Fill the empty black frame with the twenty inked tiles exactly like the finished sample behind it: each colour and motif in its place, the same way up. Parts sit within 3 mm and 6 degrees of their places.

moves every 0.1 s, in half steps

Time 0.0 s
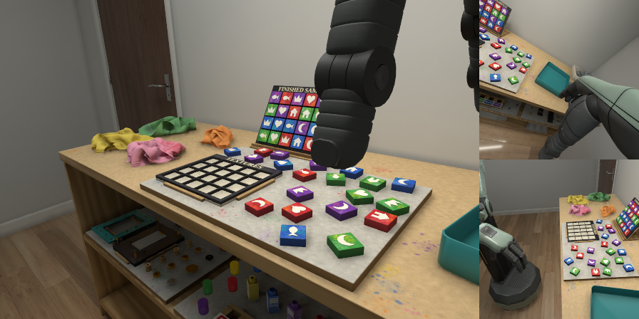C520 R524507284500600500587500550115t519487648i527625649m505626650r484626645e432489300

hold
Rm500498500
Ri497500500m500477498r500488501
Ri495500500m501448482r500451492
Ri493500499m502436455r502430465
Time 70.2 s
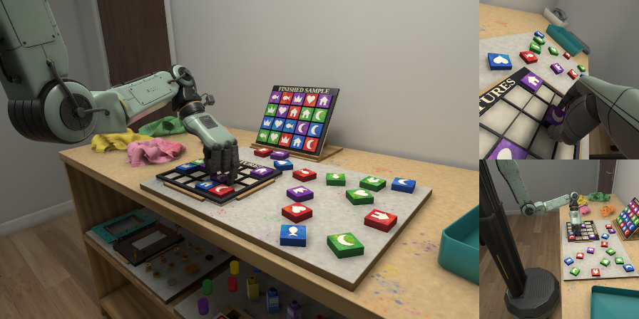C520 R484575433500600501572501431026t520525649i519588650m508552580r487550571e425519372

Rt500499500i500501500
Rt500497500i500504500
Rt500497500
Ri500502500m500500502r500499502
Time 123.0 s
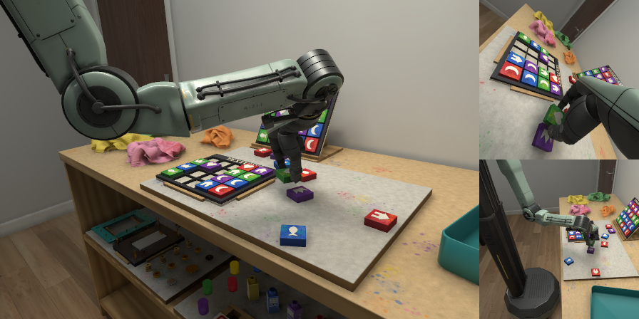C520 R521567419512598512465493593024t520526649i520586650m508553580r487549572e447516364

R377502542507474507500
R379502542507474507500
R379502542507474507500
R379502542506474509500
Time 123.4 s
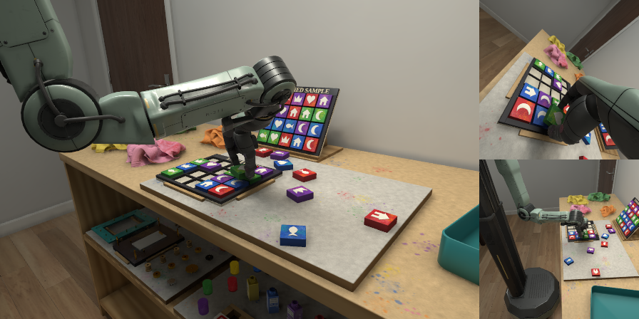C520 R494567428505598518448487584024t520526649i520586650m508553580r487549572e432519363

R379502542506474509500
R381502541504474509500
R388504538505476507500
R403504535505480507500
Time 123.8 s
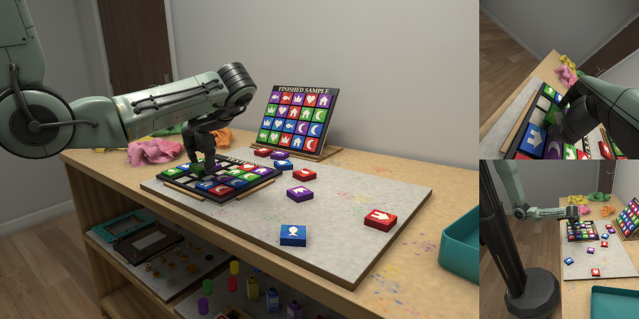C520 R468567437497598521434483573024t520526649i520586650m508553580r487549572e422520360

R434504523505486507500
R463504513503492505500
R482504507
hold
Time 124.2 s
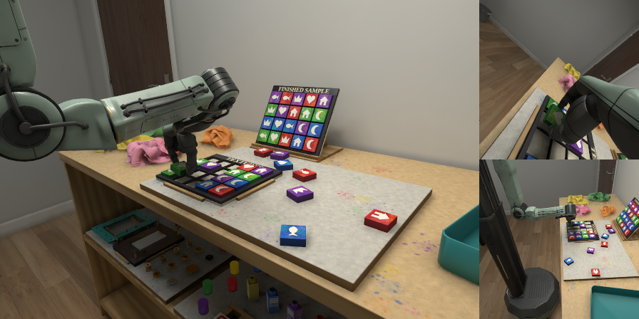C520 R458568441493597522429480568024t520526649i520586650m508553580r487549572e420520358

hold
hold
hold
hold
R502500498t499506499r500501499
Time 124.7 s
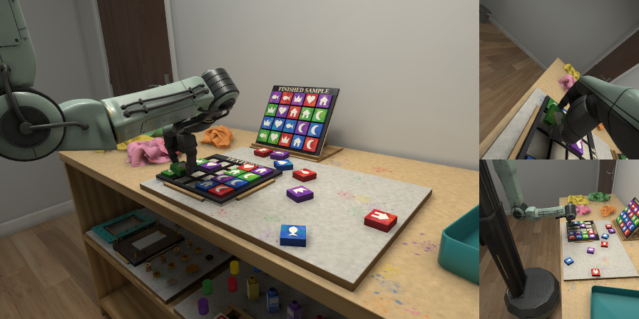C520 R458568441493597522429479568024t520526649i520586650m508553580r487550572e420520358

hold
hold
hold
R502510500
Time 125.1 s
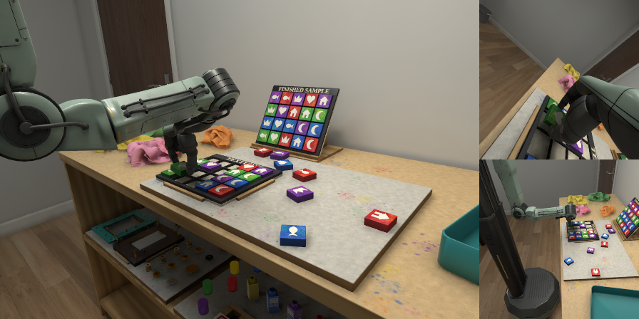C520 R458568441493597522429479568024t519527649i520586650m508553580r487550571e420520358

R502520498500500502500
R502520498
R500512500
R502506500
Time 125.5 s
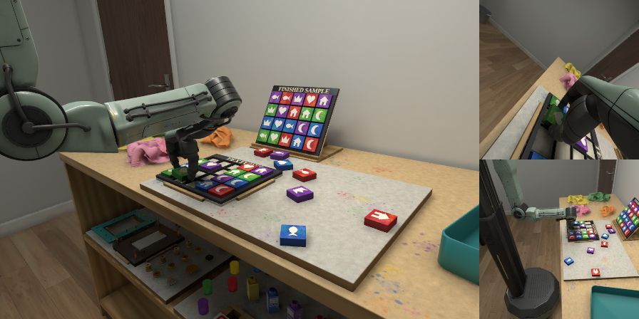C520 R459572440492597522430479568024t519527649i520586650m508553580r487550571e420520359

R502504500
R502506500
R500508500
hold
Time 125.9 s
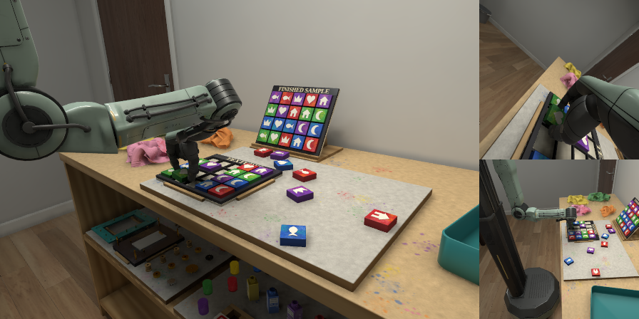C520 R459573441492597522430479568024t519527649i520587650m508553580r487550571e421520359

hold
Rt501504499i501495499
Rt500501500i500498500
Rt500499500i500501500
hold
Rt500499500
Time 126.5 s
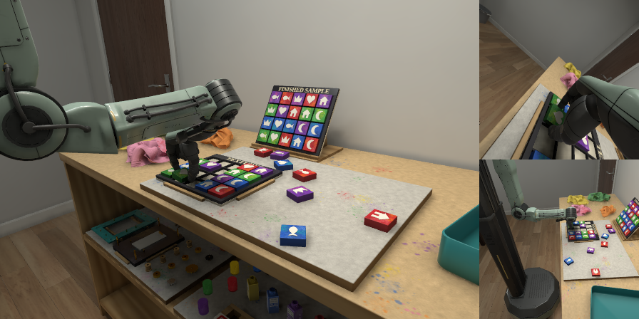C520 R459573440492597522430479568026t519526649i519589650m508553580r487550571e421520359

Rt500499500i500501500
Rt500497500i500503500
Rt500497500
hold
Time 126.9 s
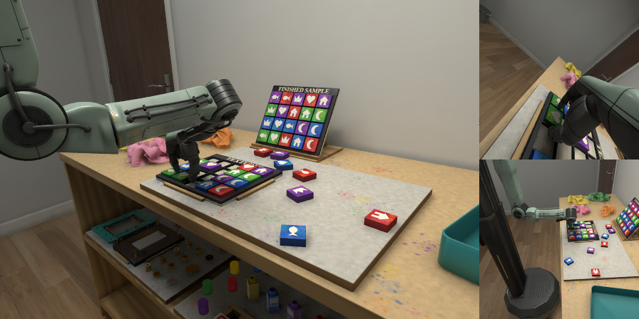C520 R459573441492597522430479568029t519524649i519591650m508553580r487550571e421520359

hold
Rt500498500i500501500
R498492502t500497500m500499504r500499503
R500484502m500499506r500499506
R506478501500502500500t501498500m500500507r500499506
